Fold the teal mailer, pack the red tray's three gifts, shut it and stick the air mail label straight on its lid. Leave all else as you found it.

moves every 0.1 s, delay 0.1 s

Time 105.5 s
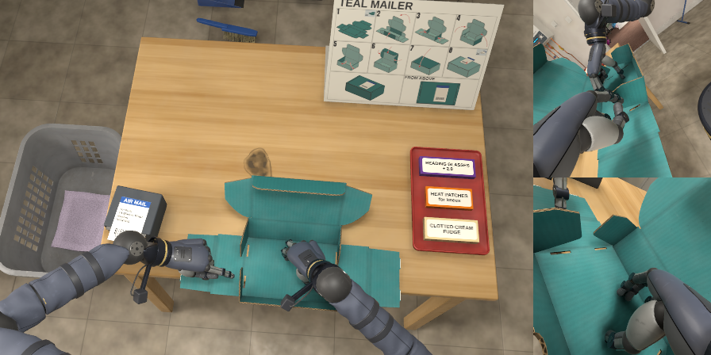C566 R523842344500600501450499587055t515512624i524582625m506582625r490540566l478539559e594822276 L467830339522597501403522497000t533422594i529390622m506460564r490463559l478462555e379760292

L503451495499494497500
Rt503503501 L503469497499496498500
L501490500
hold
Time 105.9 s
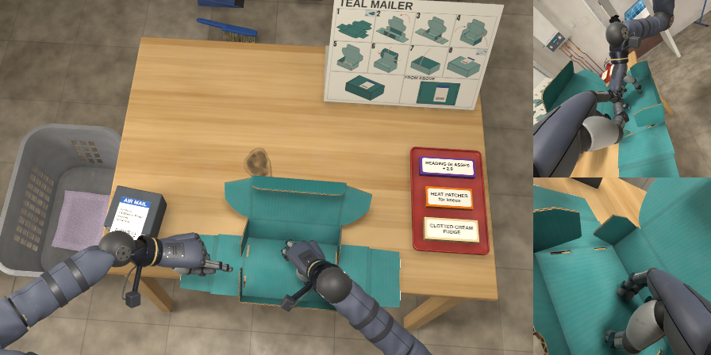C566 R523842344500600501450499587055t515512624i524582625m506582625r490540566l478539559e594822276 L467812337526597503404526489000t533422594i529390622m506460564r490463559l478462555e375755284

Rt503502501
hold
hold
Lt500502502i499500500m500500501
Lt499515516i497501501m500502512r500502504l500501501
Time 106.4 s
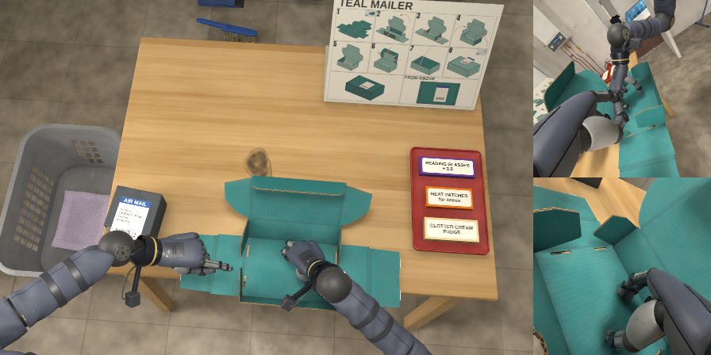C566 R523842344500600501450499587055t515512625i524582625m506582625r490540566l478539559e594822276 L467811337526596503404526489000t533422594i529390622m506460564r490463559l478462555e375755284

Rt503502500 Lt493547531i495502502m499490541r499501529l502504514
Lt488574528i493503502m499459557r497473558l500495540
Lt486570515i495504502m498435547r497440558l496461552
Lt488550499i497503501m499443522r498431534l491431533
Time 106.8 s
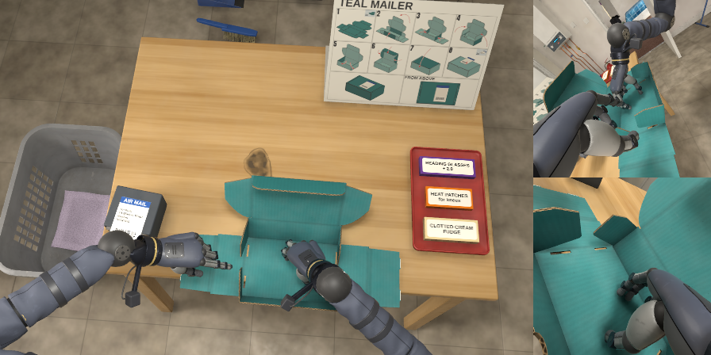C566 R523842344500600501450499587055t515512624i524582625m506582625r490540566l478539559e594822276 L467812337526596503404526489044t525476627i523392623m504441615r489456603l477466582e375755284

Lt493525496m500470504l496442510
Lm500489499r500479498l497471496
Lr500493498l500491496
Ll500496498
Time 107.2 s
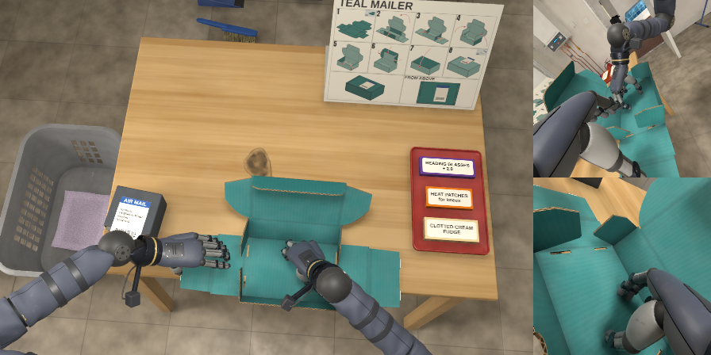C566 R523842344500600501450499587055t515512624i524582625m506582625r490540566l478539559e594822276 L467812337526596503404526489096t516511623i521397625m504396625r487395622l473401605e375755284

L496505501501499497500t499489501i500507500m500509500r500507499l500513505
L489513500501498492500t500485501i500511500m500512500r500512500
L483518500502498488500t500485501i500511500m500512500r500512500
L481520501503497486500t500488500i500510500m500512500r500512500l500504501
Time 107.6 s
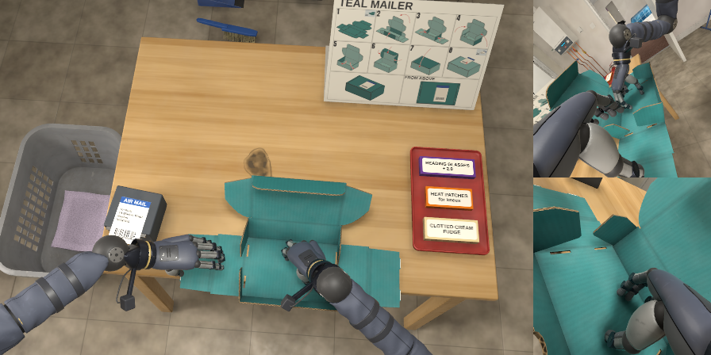C566 R523842344500600501450499587055t515512624i524582625m506582625r490540566l478539559e594822276 L465815336534594504407534488080t515500624i521406626m504404625r487403621l473412609e374756281

L482519501502497487500t500494500i500505500m500511500r500511500
L484518501502498489500t500495500i500505500m500505500r500505500
L486516501502498490500i500504500m500504500r500504500
L491512502502499492500t500490500i500504500e500514492
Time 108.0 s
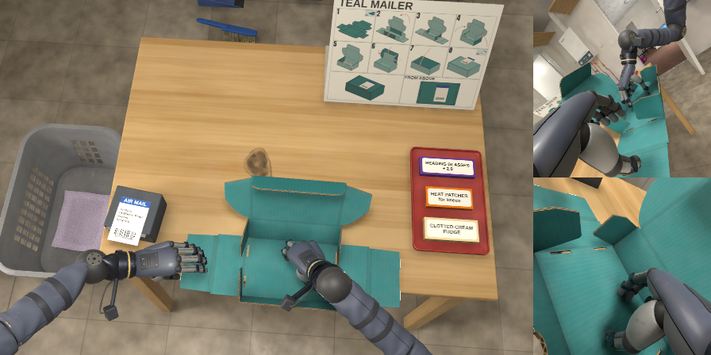C566 R523842344500600501450499587055t515512624i524582625m506582625r490540566l478539559e594822276 L458822337550586509415551486063t515492624i521413625m504414625r488413622l473413609e372758275

L494509502501499494500t500499500i500502500e501519491
L493509500501499495500t500491500i500505500m500503500e501519489
L493508500501499495500t500504500i500500499m501500500e501517489
L494508501500499495500i500499500m500499500e502517491
